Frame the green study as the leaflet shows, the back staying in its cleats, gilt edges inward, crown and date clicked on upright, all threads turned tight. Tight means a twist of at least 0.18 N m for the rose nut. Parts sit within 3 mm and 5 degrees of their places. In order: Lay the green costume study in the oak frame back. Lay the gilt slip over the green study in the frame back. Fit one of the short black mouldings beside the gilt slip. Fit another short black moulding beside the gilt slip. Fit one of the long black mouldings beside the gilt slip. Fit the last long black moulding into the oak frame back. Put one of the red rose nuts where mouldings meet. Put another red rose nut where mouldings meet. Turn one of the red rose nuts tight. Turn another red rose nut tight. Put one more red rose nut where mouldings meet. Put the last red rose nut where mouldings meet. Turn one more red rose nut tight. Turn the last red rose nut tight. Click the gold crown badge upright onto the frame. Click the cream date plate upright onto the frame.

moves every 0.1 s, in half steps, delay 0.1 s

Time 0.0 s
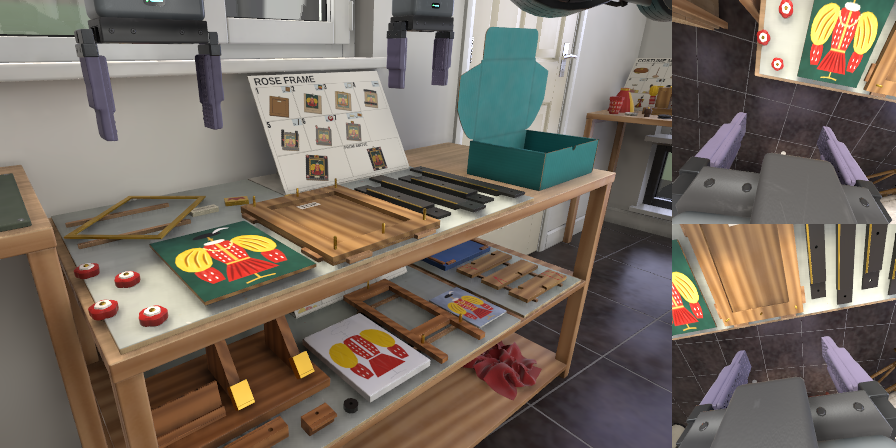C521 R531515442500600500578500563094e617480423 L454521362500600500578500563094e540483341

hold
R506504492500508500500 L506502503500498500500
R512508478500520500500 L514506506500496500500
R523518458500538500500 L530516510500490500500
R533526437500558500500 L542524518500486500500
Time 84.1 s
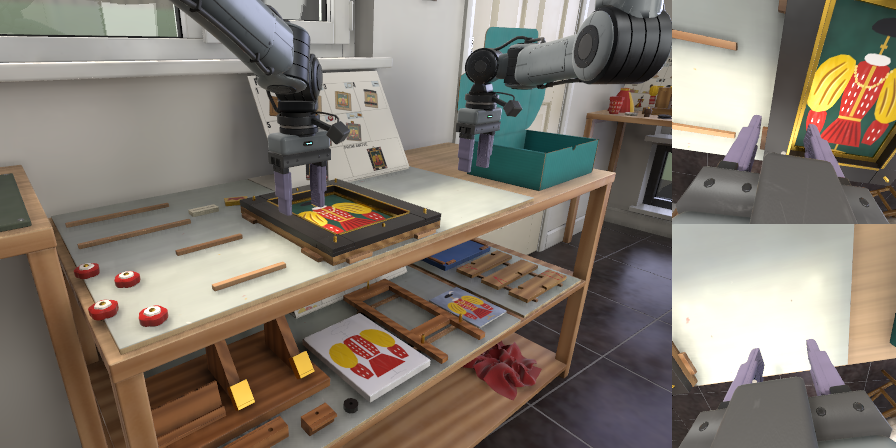C521 R578564498499600500578501563057e593501417 L481566432500600500578500563057e452472356

R577496547
R559498535
R539498521
R519498510
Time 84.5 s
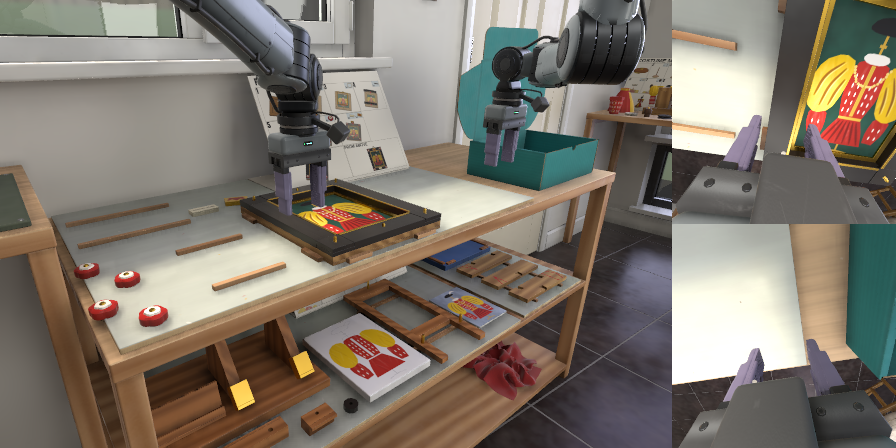C521 R593563507499600500578501563057e592501424 L481566432500600500578500563057e452472356

R506500503500500498500
hold
hold
hold
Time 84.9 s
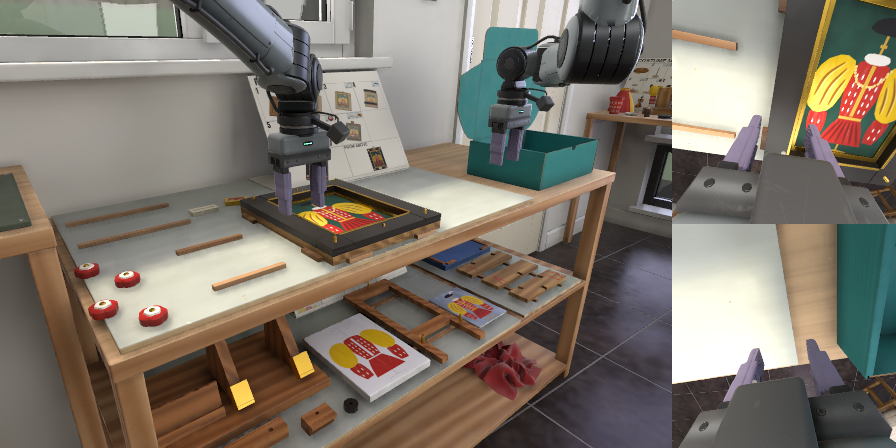C521 R595563507500600500578500563057e593501425 L481566432500600500578500563057e452472356

B499501504
B499501510
B499502517
B499502524
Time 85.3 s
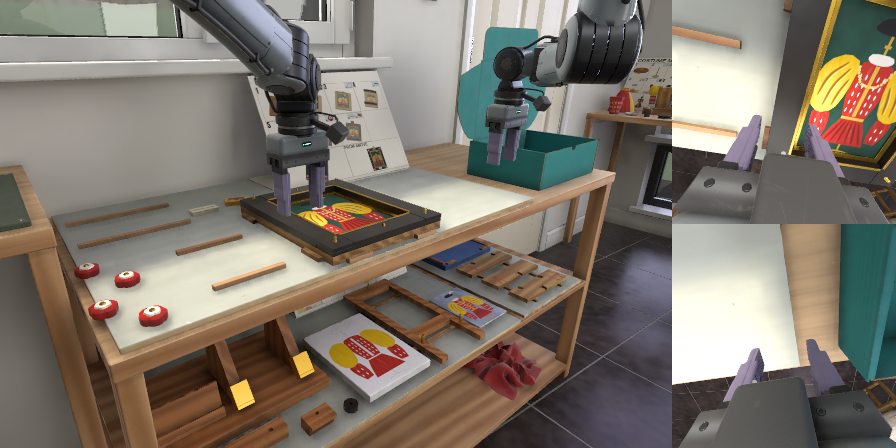C521 R591563509500600500576500565057e592501426 L480566430500600500576500565057e453472353

R498500500 B499503530
B499503537
B498504543
B498504549
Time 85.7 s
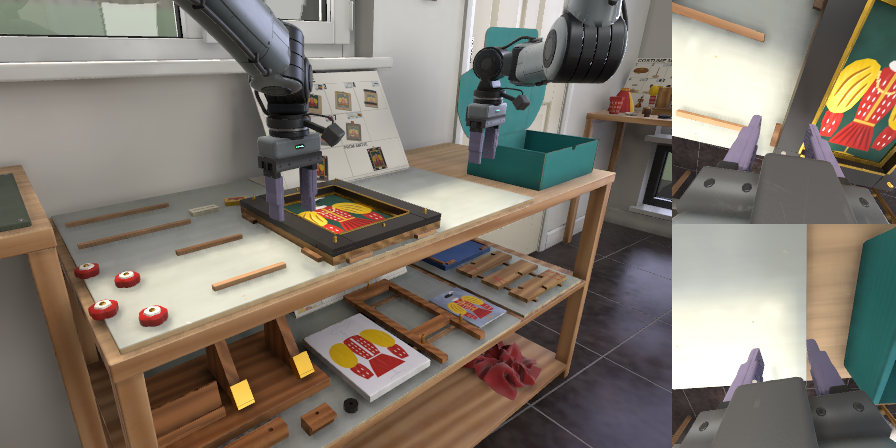C521 R579563514500600500568500573057e589501432 L477566423500600500568500573057e459472344

B498505555
B498505560
B497506564
B497506568
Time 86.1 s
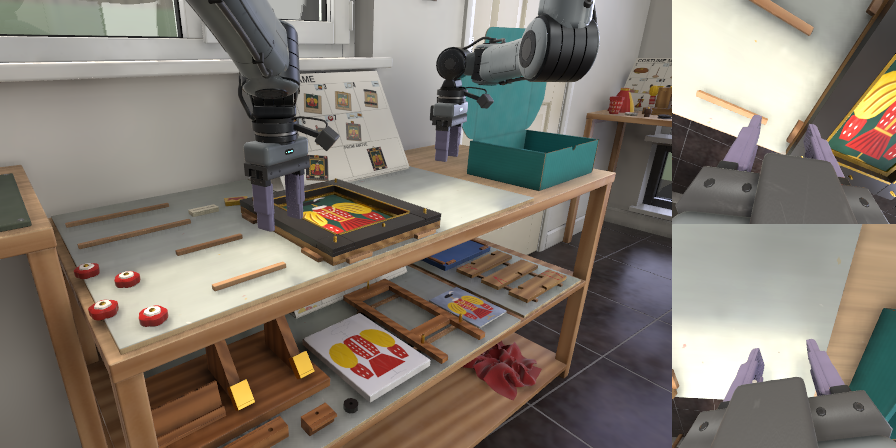C521 R557563519500600500554500584057e582501440 L474566412500600500554500584057e470472330

B497507572
B496507576
B496507578
B496507580
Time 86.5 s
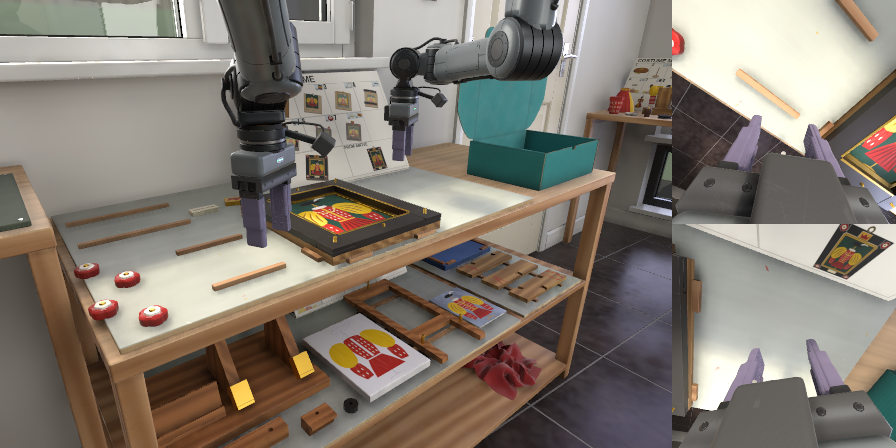C521 R528563520500600500533500594057e571501449 L472566396500600500533500594057e487472316

B497507581
B497507582
B496507583
B496507583
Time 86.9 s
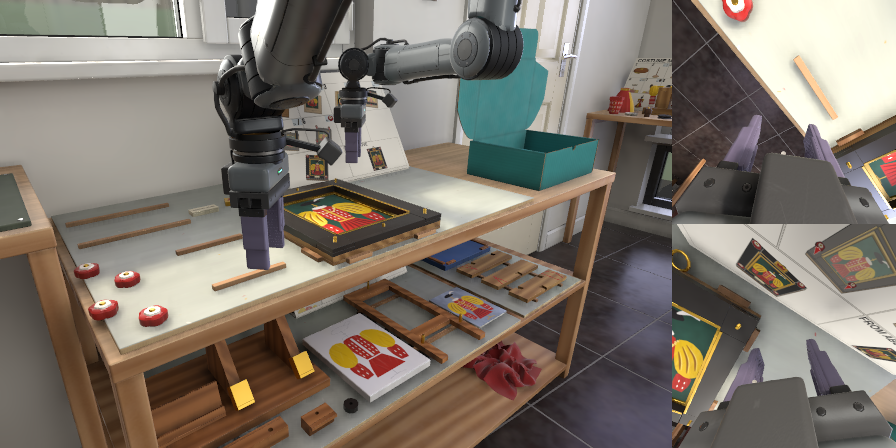C521 R498563513500600500508500600057e557501455 L475566379500600500508500600057e510472306

B496507581
B496507580
B497507578
B497507576
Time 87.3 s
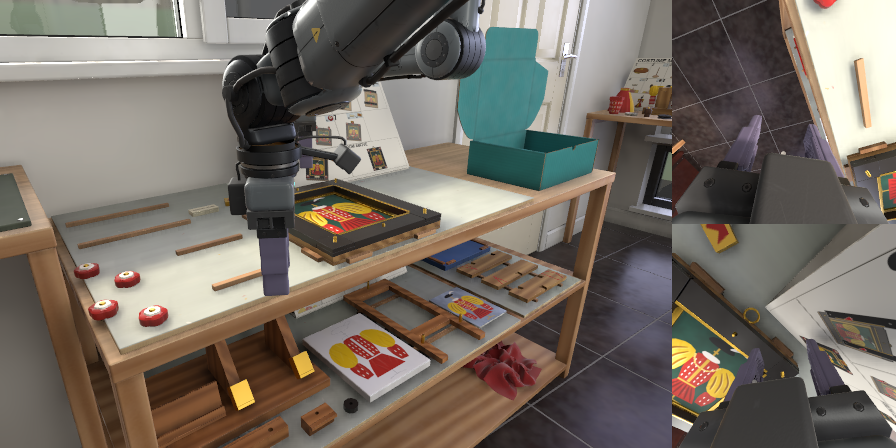C521 R471563499500600500483500599057e542501458 L482566364500600500483500599057e534472301

B497507572
B497506568
B497506564
B497505559
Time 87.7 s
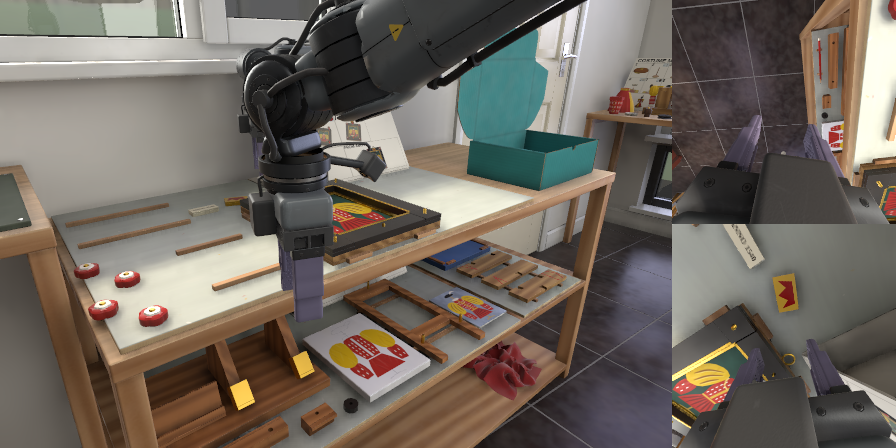C521 R451563482500600500463500593057e530501457 L490566352500600500463500593057e554472302

B498505554
B498504549
B498504543
B498503537
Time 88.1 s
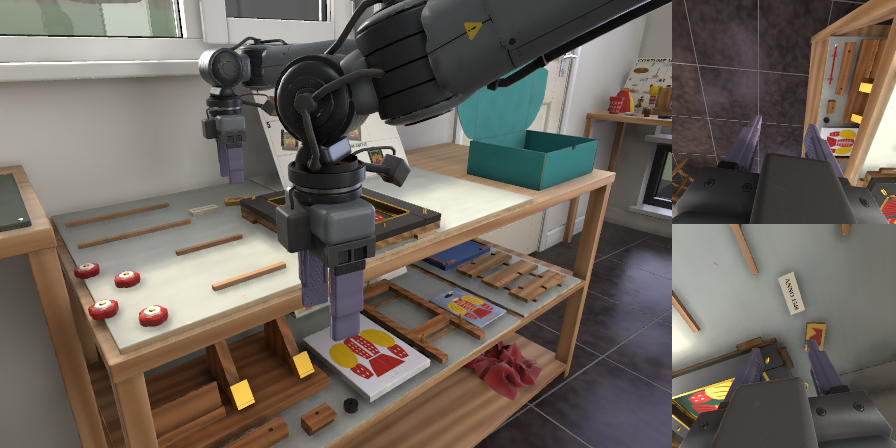C521 R439563468500600500449500586057e521501455 L498566345500600500449500586057e569472305

B499503530
B499502523
B499502517
B500501510
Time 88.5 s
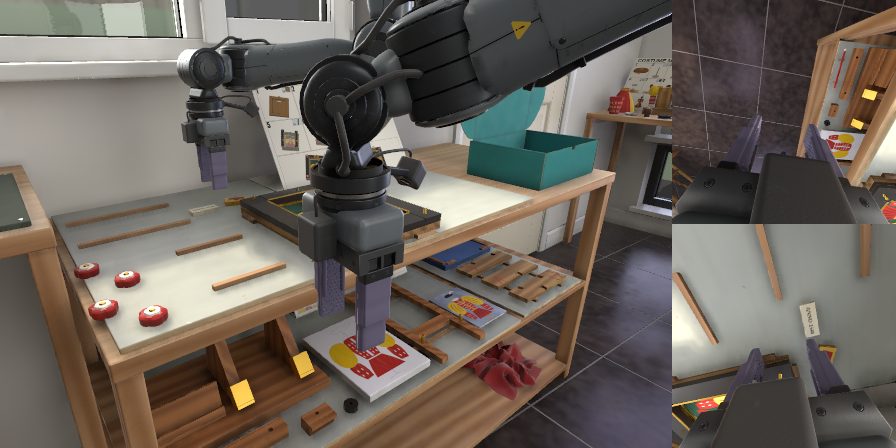C521 R434563460500600500442500582057e517501453 L502566342500600500443500582057e576472308

hold
hold
hold
hold
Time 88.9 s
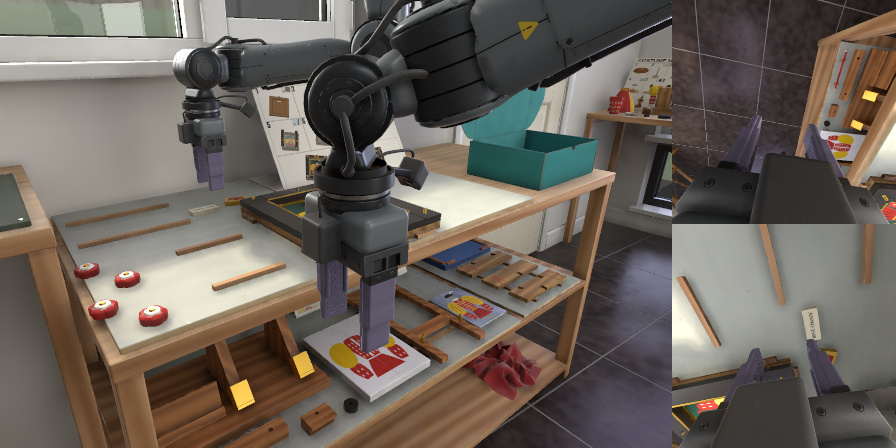C521 R434563460500600500442500581057e516501453 L502566342500600500442500582057e576472308

hold
hold
L487500507500494500500
L470500513500486500500
L447500522500476500500
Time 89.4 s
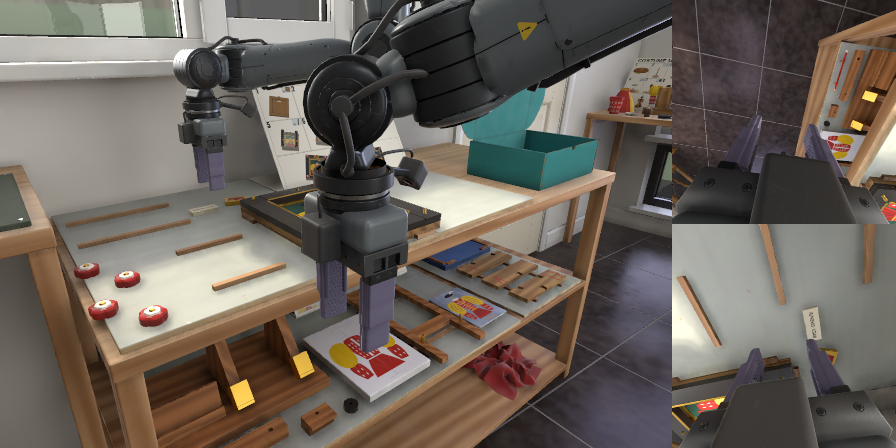C521 R434563459500600500442500581057e516501453 L500566343500600500440500580057e574475309

L428500530500468500497
L415500534500464500500
L411500536500462500500
L411500536500460500500
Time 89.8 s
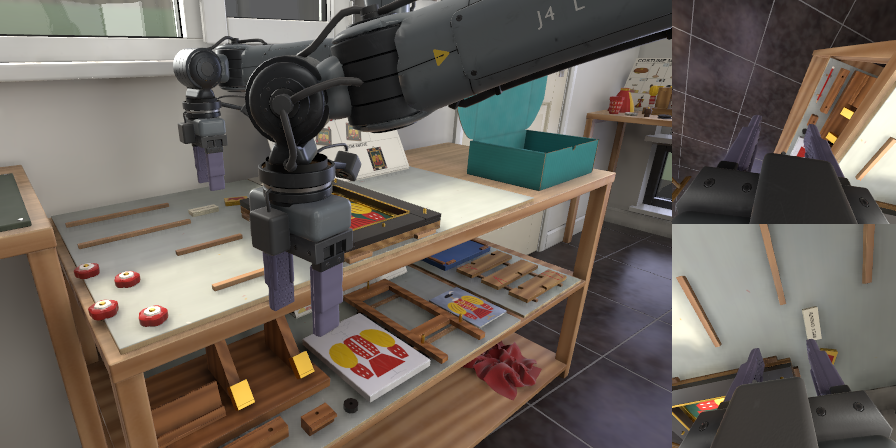C521 R434563460500600500442500581057e516501453 L484566349500600500422500562057e559488314

L413498538500460500500
L413498538500460500500
L411500536500460500500
L411500536500460500500
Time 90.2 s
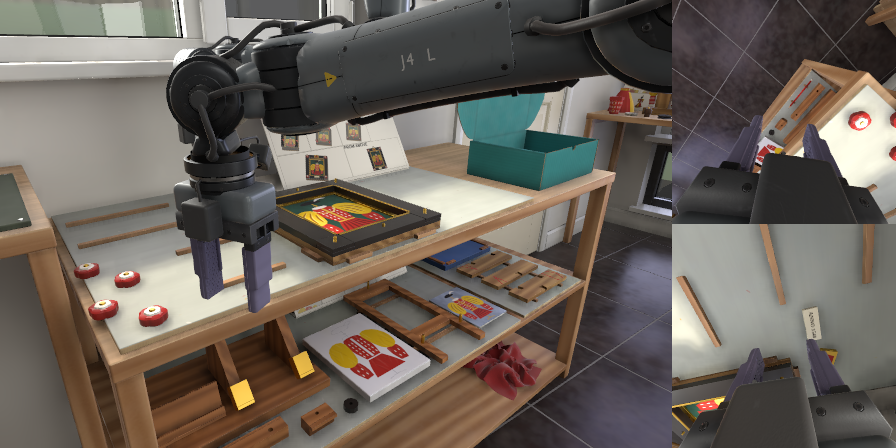C521 R434563459500600500442500581057e516501453 L465566358500600500406500535054e539497320

L413500536500460500497
L415502534500462500500
L424508531500466500500
L445520524500476502500
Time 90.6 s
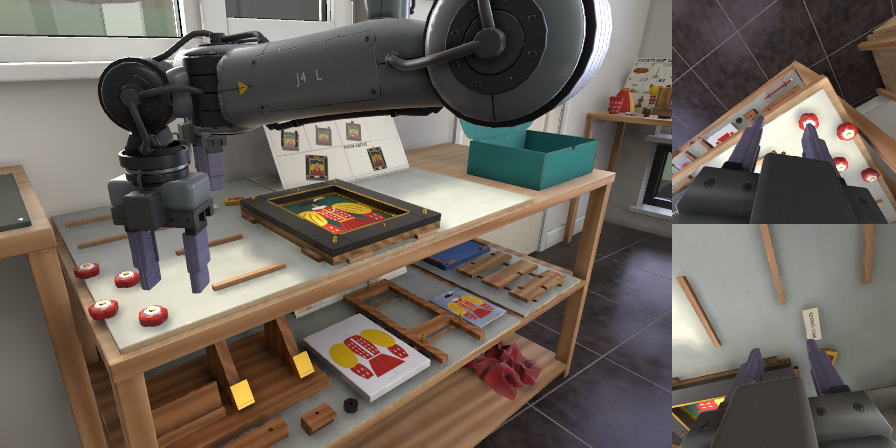C521 R434563459500600500442500581057e516501453 L445566366501600500400501506051e521501330

L468530514500486502500
L487530507500492500500
L496522502
L500510500
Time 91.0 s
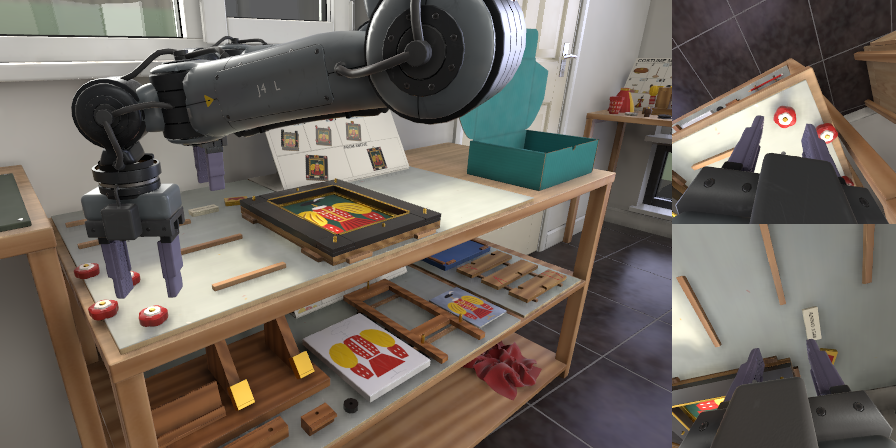C521 R434563460500600500442500581057e516501453 L439572369500600500400500495051e518501338

hold
hold
hold
L500508498
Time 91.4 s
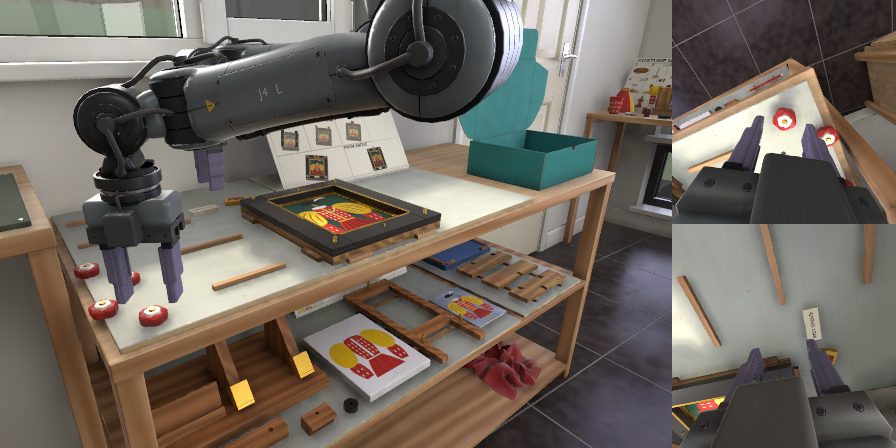C521 R434563459500600500442500581057e516501453 L439573368500600500400500496051e518501338

L498516498
L500524498
L498528498500502502500
L500524500
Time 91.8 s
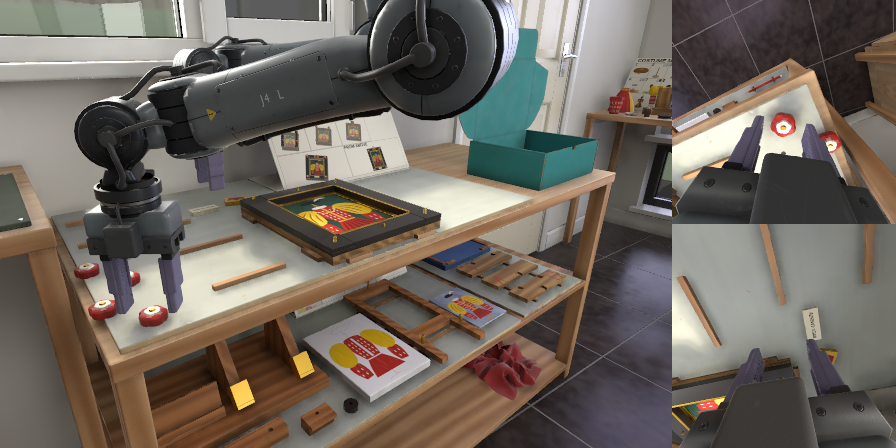C521 R434563459500600500442500581057e516501453 L439578368500600500400500496051e519500341

L500516500
L500508500
hold
hold
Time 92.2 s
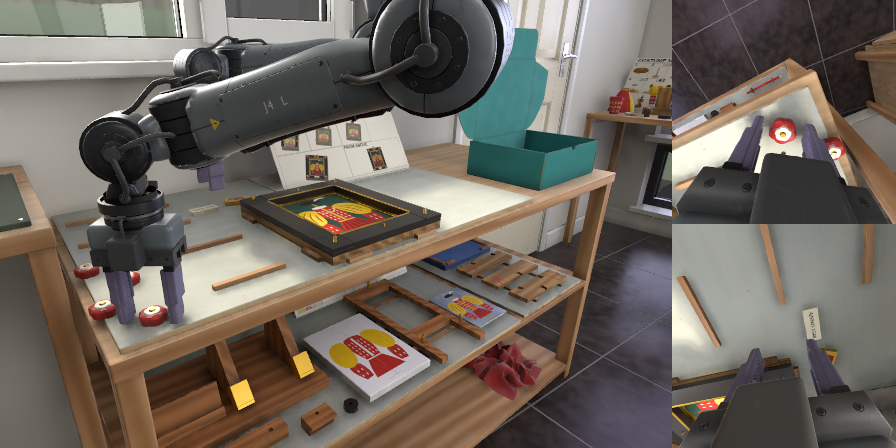C521 R434563459500600500442500581057e516501453 L439580368499600500400499497051e519500343

L500500500500500500471
hold
hold
hold
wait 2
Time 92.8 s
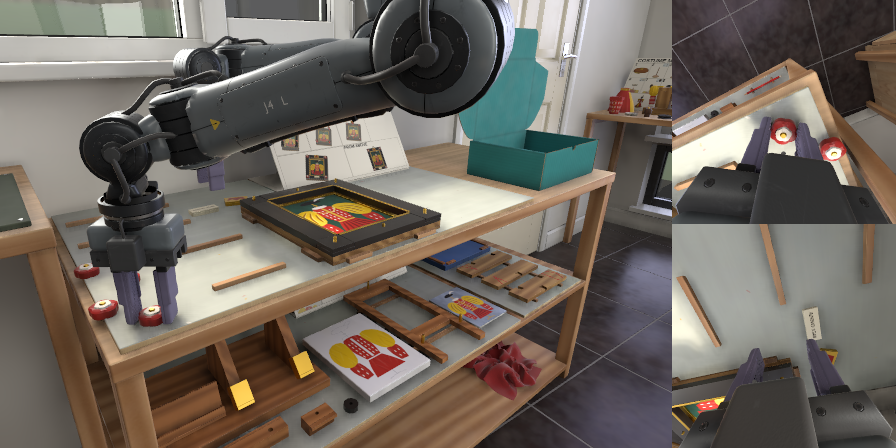C521 R434563459500600500442500581057e516501453 L439580368499600500400499497033e519500343

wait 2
L500488500
L500474500
R498500498500498500500 L500456498
R497500496500494500500 L498442496
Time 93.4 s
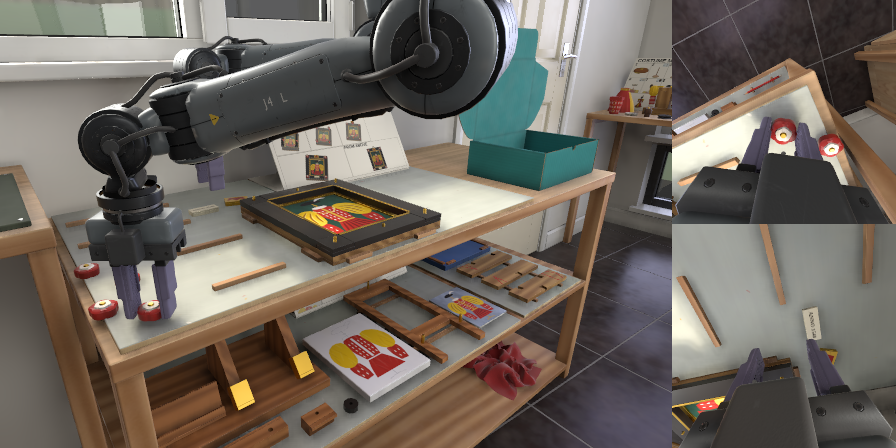C521 R434563459500600500442500581057e516501453 L439576368499600500400499497033e519501339

R492500485500476502500 L497448488
R485502470498456504500 L498462480
R477502457497436506500 L498478470
R468502446499420508497 L495490461
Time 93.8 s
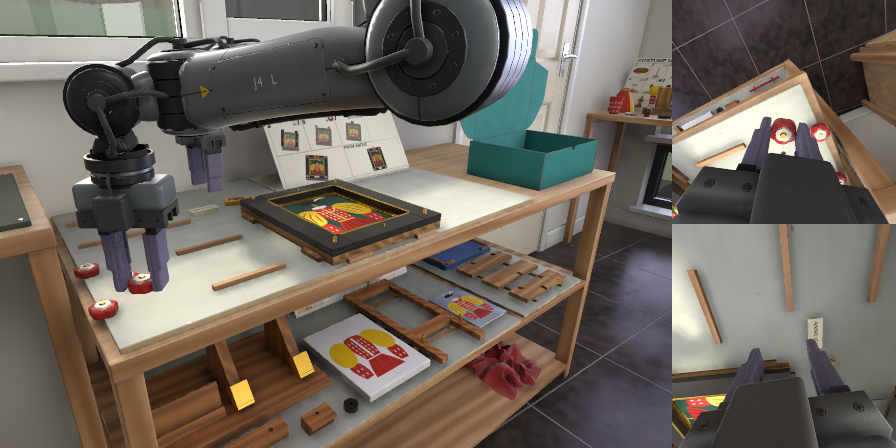C521 R431564455498600499424500565057e513501455 L439566365499600500400499497033e518501331

R467502442499414508500 L493496459
R469502440499412508500 L495498459
R467502438501412508500 L495498457
R469502440501412510500 L495498455
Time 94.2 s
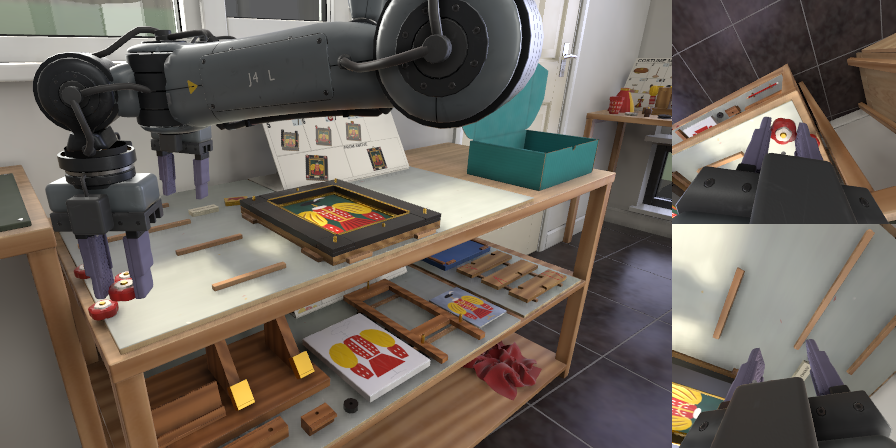C521 R424564442494600496400494504054e502499466 L437565355499600500400499497033e520501330

R467502442501412510500 L495498457
R469502442503412510500 L495498459
R467502440505412513500 L495498457
R467502438504412515500 L495498455
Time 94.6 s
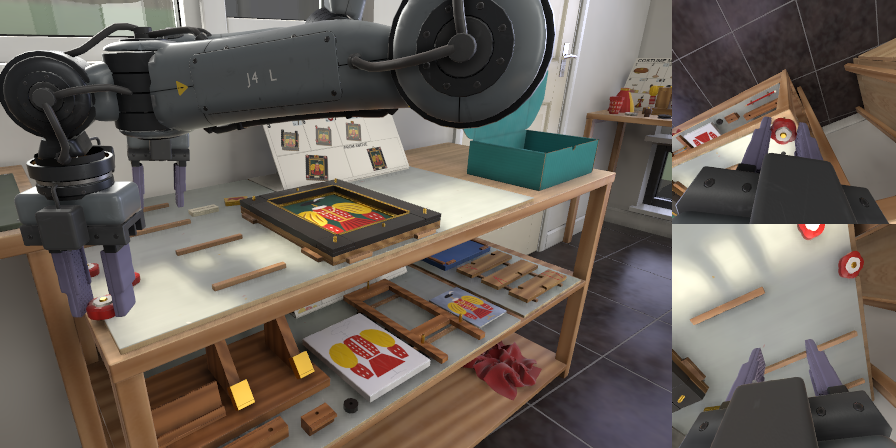C521 R417565429489599493421487440054e489494474 L436564346499600500400499497033e522501330

R469502440506414515500e445476506 L495498457
R469500440506414515497 L495498459
R467500438508414515500 L495496457
R467502440510414515500 L495496457
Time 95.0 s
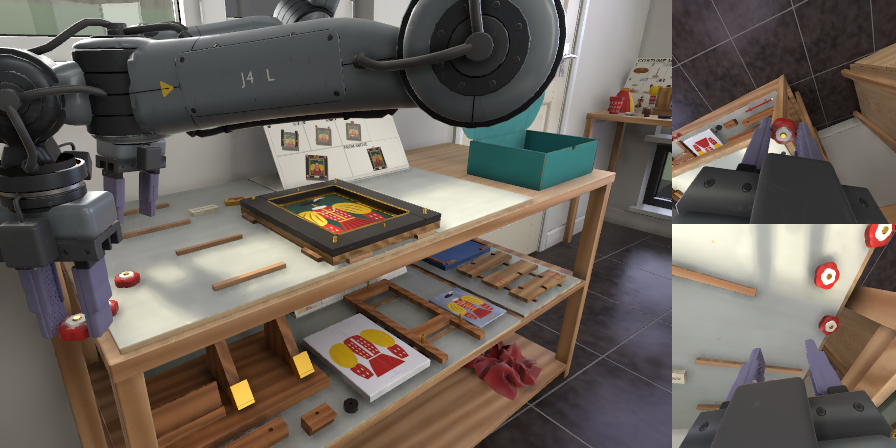C521 R410565415484598490477486404054e476488475 L435564336499600500400499497033e522501330

R469502440510414515500 L495498457
R470504444510418515500 L495498459
R475512455510434515500 L496498467
R482520466507452511500 L497498475
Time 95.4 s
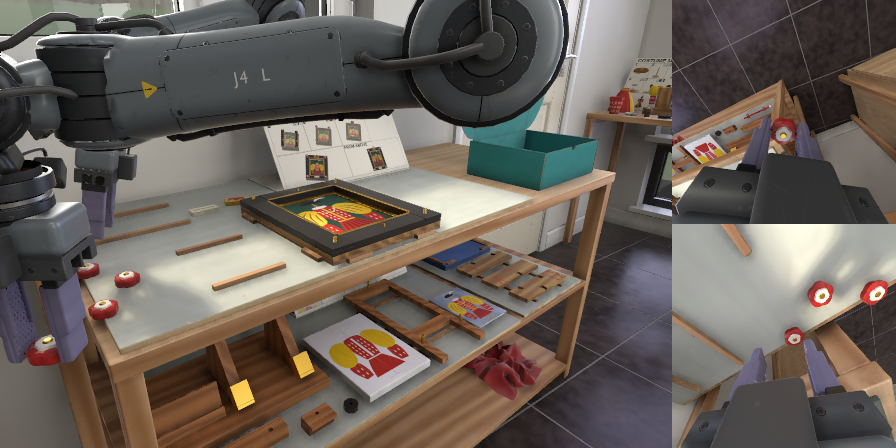C521 R403566403480597487540496408051e464481469 L434563327499600500400499497033e521501330

R492524483503472504500 L499500488
R495520493502490502500 L500500496
R498512500500498502500 L500500500
hold
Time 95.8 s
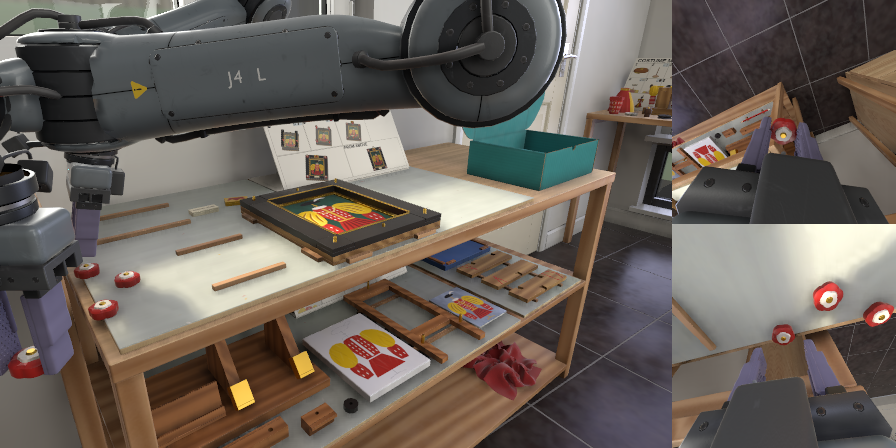C521 R401571399479597486555500417051e461480466 L434563325499600500400499497033e521501330

hold
R500500500
hold
hold
hold
